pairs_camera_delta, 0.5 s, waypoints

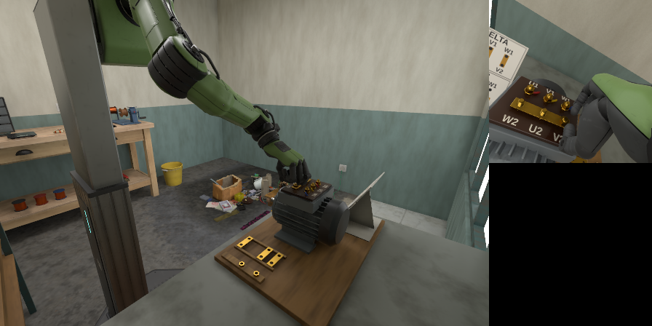R 144 66 653, 17 95 27, 64 10 -76, 8, tips 17 30 106, 18 63 107, 6 43 73, -10 40 65. Base. Camera 469, -1 -95 -32

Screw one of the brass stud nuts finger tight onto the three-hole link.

position x=+5 y=+6 z=+5 rotation rx=-4.0 ry=-16.1 rz=-0.5 grip=-7 thumb thumb_x=+0 thumb_y=+5 thumb_z=+1 index index_x=+0 index_y=-4 index_z=+1 middle middle_x=+0 middle_y=+0 middle_z=+0 ring ring_x=+0 ring_y=+0 ring_z=+0 | base forward=+0 left=+0 turn_left=+0.0
